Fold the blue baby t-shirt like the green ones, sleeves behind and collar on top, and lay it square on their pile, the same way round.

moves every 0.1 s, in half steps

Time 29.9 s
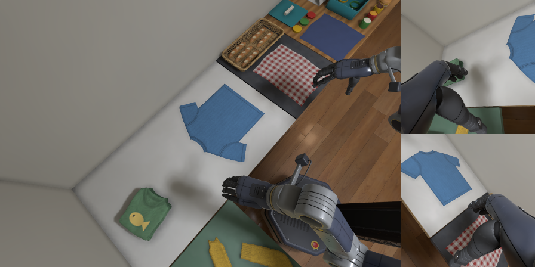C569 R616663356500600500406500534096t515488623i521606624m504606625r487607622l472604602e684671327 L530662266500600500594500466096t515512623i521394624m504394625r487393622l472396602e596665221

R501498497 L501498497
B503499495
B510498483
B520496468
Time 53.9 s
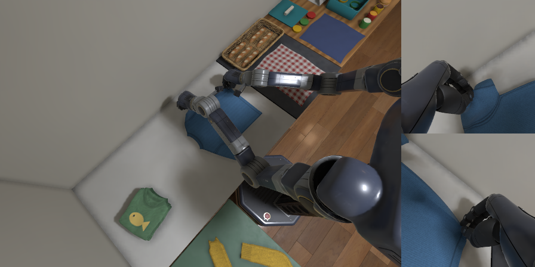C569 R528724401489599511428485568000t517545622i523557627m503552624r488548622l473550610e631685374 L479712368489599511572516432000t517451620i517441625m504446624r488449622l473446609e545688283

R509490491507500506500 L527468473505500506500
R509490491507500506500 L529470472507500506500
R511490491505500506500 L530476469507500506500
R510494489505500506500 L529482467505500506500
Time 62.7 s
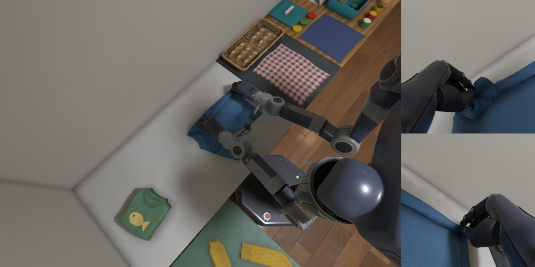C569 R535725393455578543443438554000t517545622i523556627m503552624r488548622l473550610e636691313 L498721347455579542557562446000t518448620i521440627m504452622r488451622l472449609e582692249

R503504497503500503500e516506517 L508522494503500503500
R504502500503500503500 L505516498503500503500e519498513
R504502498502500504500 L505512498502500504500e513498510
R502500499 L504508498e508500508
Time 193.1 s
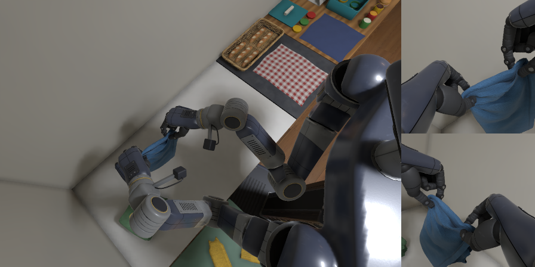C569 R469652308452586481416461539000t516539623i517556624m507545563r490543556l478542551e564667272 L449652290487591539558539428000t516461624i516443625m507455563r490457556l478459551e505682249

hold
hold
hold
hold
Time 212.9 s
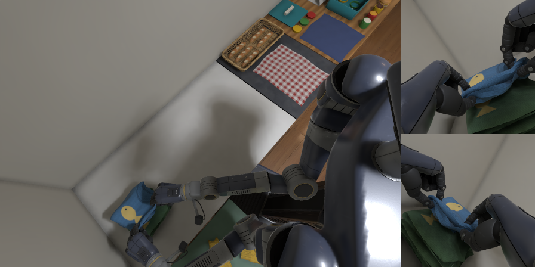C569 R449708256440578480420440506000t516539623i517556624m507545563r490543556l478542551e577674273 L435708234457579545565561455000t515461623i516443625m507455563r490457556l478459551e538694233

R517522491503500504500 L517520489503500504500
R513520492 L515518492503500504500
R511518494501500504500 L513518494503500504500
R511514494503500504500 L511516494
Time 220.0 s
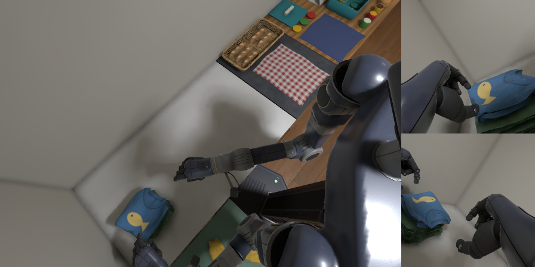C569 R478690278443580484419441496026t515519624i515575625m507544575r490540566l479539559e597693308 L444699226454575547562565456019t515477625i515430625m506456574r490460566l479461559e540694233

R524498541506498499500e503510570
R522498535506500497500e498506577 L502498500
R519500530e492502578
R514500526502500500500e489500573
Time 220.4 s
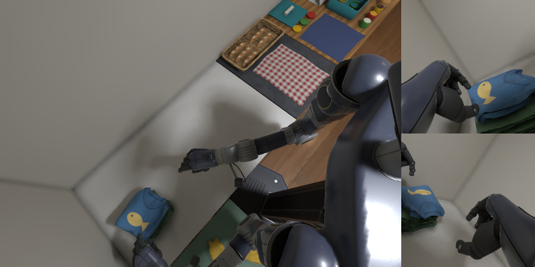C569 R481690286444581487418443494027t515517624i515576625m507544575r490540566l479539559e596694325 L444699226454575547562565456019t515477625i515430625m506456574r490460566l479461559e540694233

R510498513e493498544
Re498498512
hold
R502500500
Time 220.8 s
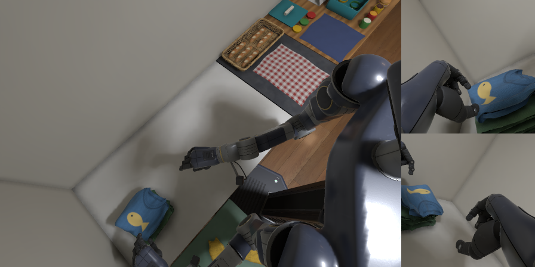C569 R482690287444581487419442493027t515517624i515576625m507544575r490540566l479539559e595694331 L444699226454575547562565456019t515477625i515430625m506456574r490460566l479461559e540695233

Li500499500
Lt515493500i500489500m500501504r500500501
Lt539475492i501467497m499491530r499500517l501502505
Lt551455477i505443484m497449551r496473548l497493529
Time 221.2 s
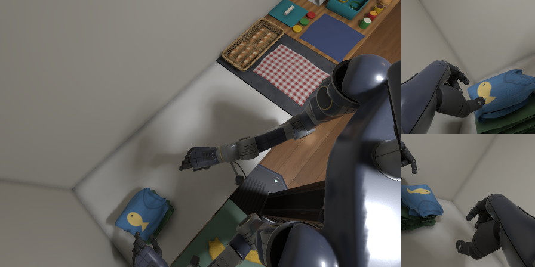C569 R482690287444581487419442493027t515517624i515576625m507544575r490540566l479539559e596694331 L443699226454575547562565456018t540465623i516410625m505455591r490461575l479462562e540695233

Lt538441461i507443477m498404533r491421547l487458544
Lt505439454i509459476m499403502r493401518l477424526
Lt487457468i507482485r496423489l482427501
Lt488480484i505494493l492454484
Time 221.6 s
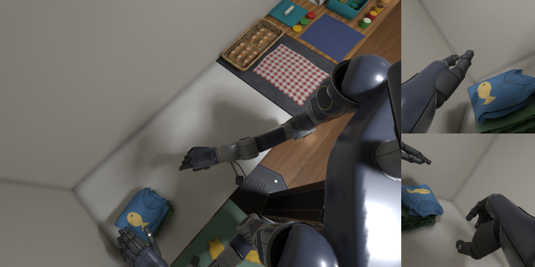C569 R482690287444581487419442493027t515517624i515576625m507544575r490540566l479539559e596694331 L444699226454575547562565456028t560398575i525359600m504353609r482364606l459389595e540695233

Lt494494495i502497496m501491491r500490491l500486490
L502500502t498499500r500493493l502494495
L501504504494496501500l502495495
L499508506488490502500l501496496
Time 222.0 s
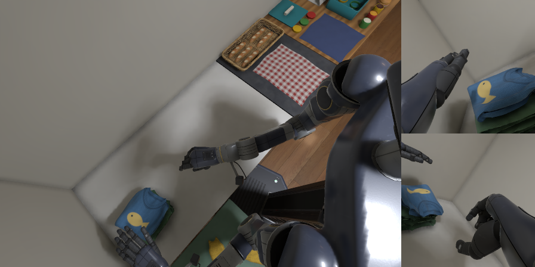C569 R482690287444581487419442493027t515517624i515576625m507544575r490540566l479539559e596694331 L443700226453577543563564456030t556396574i526357597m505347602r483356598l460378586e541695233

L497512509484488500500
L496516513482488501500
L492522515482486501500
L491526518482488501500
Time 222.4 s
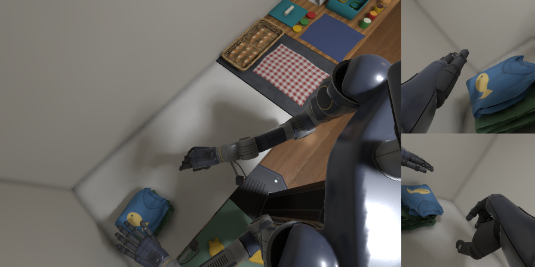C569 R482690287444581487419442493027t515517624i515576625m507544575r490540566l479539559e596694331 L441704228449582528568558454030t556396574i526357597m505347602r483355597l460377585e549694232

L487526520484490502500
L485528521488492502500
L485532521492494501500
L483532519494496501500
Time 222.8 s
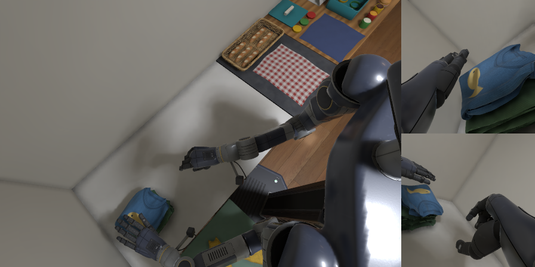C569 R482690287444581487419442493027t515517624i515576625m507544575r490540566l479539559e596694331 L437711232448583518570554453030t556396574i526357597m505347602r483355597l460377585e553694231

L480530517
L478528517
L480524515
L484522513
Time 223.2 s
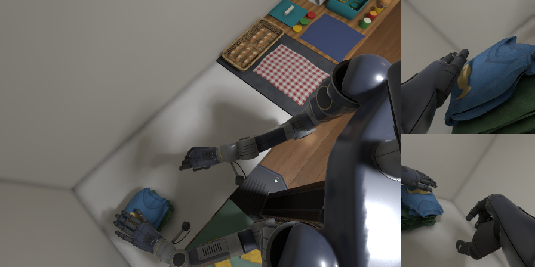C569 R482690287444581487419442493027t515517624i515576625m507544575r490540566l479539559e596694331 L432718236448583517570554453030t556396574i526357597m505347602r483355597l460377585e550694231

L493520507
L500520502
L502520500
L502520500
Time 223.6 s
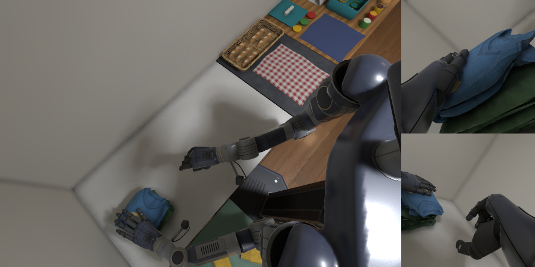C569 R482690287444581487419442493027t515517624i515576625m507544575r490540566l479539559e596694331 L431723236447583517570554453030t556396574i526357597m505347602r483355597l460377585e549694231

L502520500
L502520500
L502516500
L504514499
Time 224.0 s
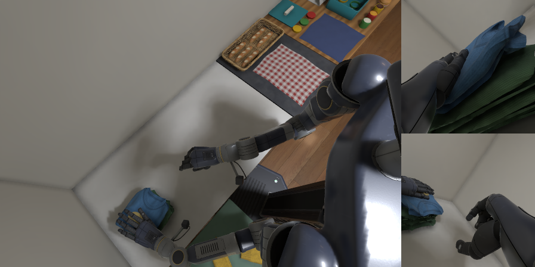C569 R482690287444581487419442493027t515517624i515576625m507544575r490540566l479539559e596694331 L431727236447583518570554453029t556396574i526357597m505347602r483355597l460377585e549694231

L504512499
L502510500
L502508500
L502508500t500501501
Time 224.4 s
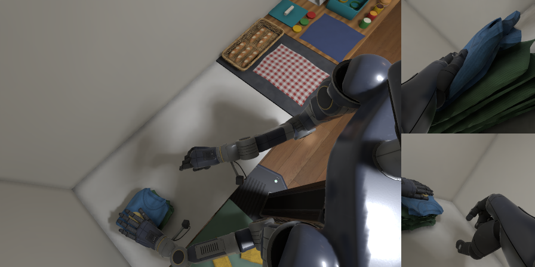C569 R482690287443581487419442493027t515517624i515576625m507544575r490540566l479539559e596694331 L431728236447583518570554453029t555395573i526357597m505347602r483355597l460377585e549694231

hold
hold
Lt502502502
hold
L504504499t503502502
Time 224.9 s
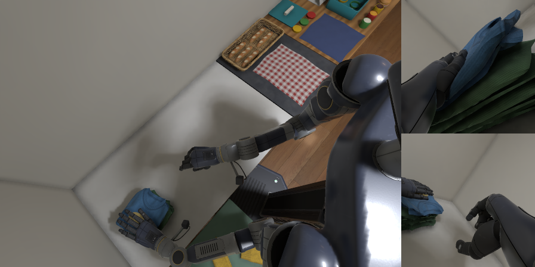C569 R482690287444581487419442493027t515517624i515576625m507544575r490540566l479539559e596694331 L431728236448583518570554454029t554396574i526357597m505347602r483355597l460377585e549694231

L504500499
L502494500
L502488500
L502480500
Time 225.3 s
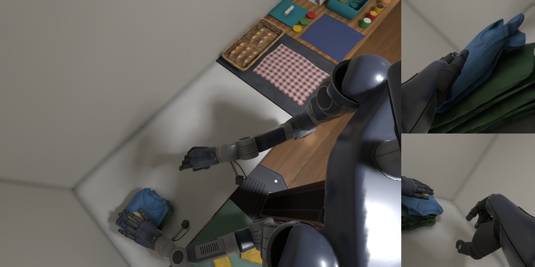C569 R482690287444581487419442493027t515517624i515576625m507544575r490540566l479539559e596694331 L431727236448583518570554453030t556397575i526357597m505347602r483355597l460377585e549694231

L502474502
L502468502
L502464502t500499499
L502462500t499499499
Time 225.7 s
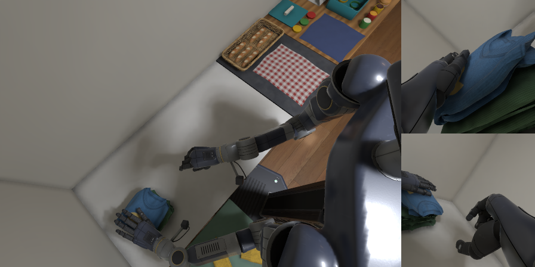C569 R482690287444581487419442493027t515517624i515576625m507544575r490540566l479539559e596694331 L431721236448583517570554453031t557397575i526357597m505347602r483355597l460377585e549694231

L502462500
L502466500t501500500
L502472500t499500500
L502482500
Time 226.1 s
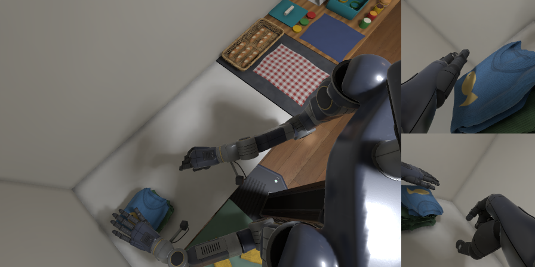C569 R482690287444581487419442493027t515517624i515576625m507544575r490540566l479539559e596694331 L431713236448583517570554453030t557397575i526357597m505347602r483355597l460377585e549694231

L502492500t498499500
Lt500499500
hold
hold
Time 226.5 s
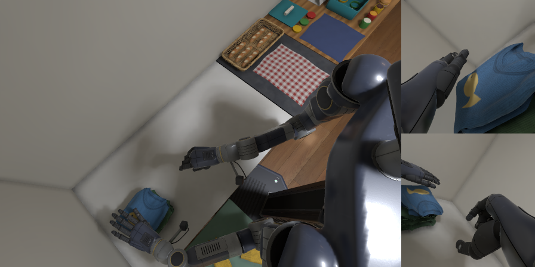C569 R482690287444581487419442493027t515517624i515576625m507544575r490540566l479539559e596694331 L431713236447583517570554453030t556396574i526357597m505347602r483355597l460377585e548694231

hold
L510492497t499500500
L517484491502502498500
L520476487
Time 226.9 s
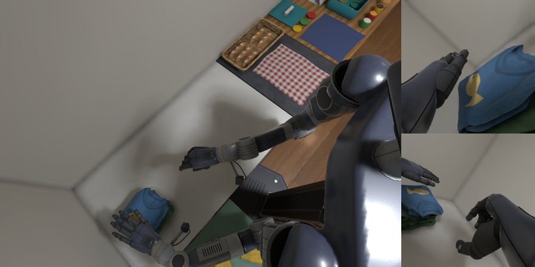C569 R482690287444581487419442493027t515517624i515576625m507544575r490540566l479539559e596694331 L433710235448584518570554453030t555396574i526357597m505347602r483355597l460377585e549694231

L524472484500504498500
L530470483501504496500
L533468481501502494500
L537468480501502494500
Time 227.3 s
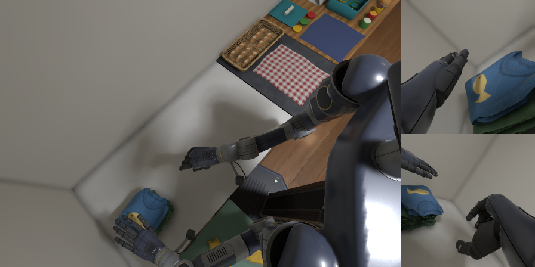C569 R482690287444581487419442493027t515517624i515576625m507544575r490540566l479539559e596694331 L440704231452585520571551452030t555396574i526357597m505347602r483355597l460377585e550694232

L539466480501504494500
L541464479501504494500
L543464479501502496500
L545466479503502493500
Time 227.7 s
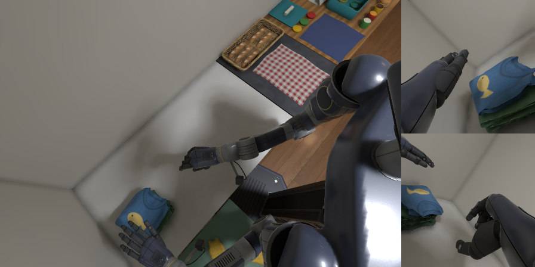C569 R482690287444581487419442493027t515517624i515576625m507544575r490540566l479539559e596694331 L449696227455587522572549451030t555396574i526357597m505347602r483355597l460377585e551694232

L544468481503502493500
L542470483503502493500
L540474486501502494500
L536476486501502496500
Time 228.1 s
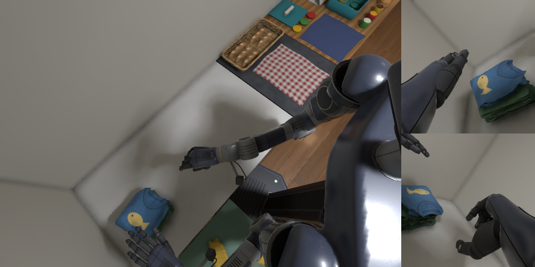C569 R482690287444581487419442493027t515517624i515576625m507544575r490540566l479539559e596694331 L458690223460588524573547451030t555396574i526357597m505347602r483355597l460377585e551694233

L533480489501502496500
L529484490501500496500
L523486492
L514492496
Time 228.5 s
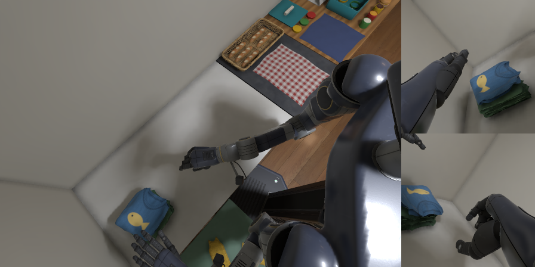C569 R482690287444581487419442493027t515517624i515576625m507544575r490540566l479539559e596694331 L464687221462589525574546451030t555396574i526357597m505347602r483355597l460377585e550694234

hold
hold
hold
hold
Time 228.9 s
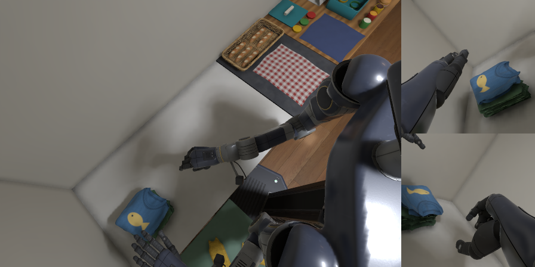C569 R482690287444581487419442493027t515517624i515576625m507544575r490540566l479539559e596694331 L464687221462589525574545451030t555396574i526357597m505347602r483355597l460377585e550694234

hold
L504498499
hold
hold
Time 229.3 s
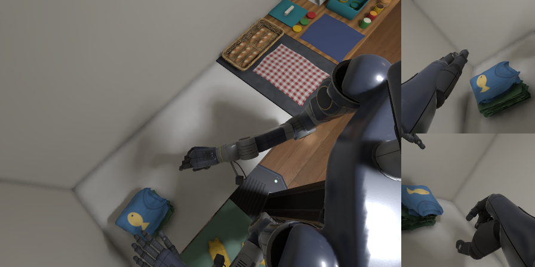C569 R482690287444581487419442493027t515517624i515576625m507544575r490540566l479539559e596694331 L464687221462589525574545451030t555396574i526357597m505347602r483355597l460377585e550694234

done
